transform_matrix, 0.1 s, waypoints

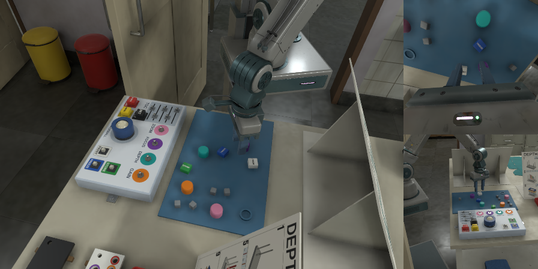R 474 -211 66, 0 0 -100, -100 -3 0, 37. Camera 959 -401 645, -67 12 -73, 17 99 1
matrix: 0.026 -1.000 -0.001 0.474 -1.000 -0.026 -0.001 -0.211 0.001 0.001 -1.000 0.066; gripper: 0.037

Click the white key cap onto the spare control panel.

matrix: -0.162 -0.987 0.008 0.499 -0.987 0.162 0.006 -0.174 -0.007 -0.007 -1.000 0.051
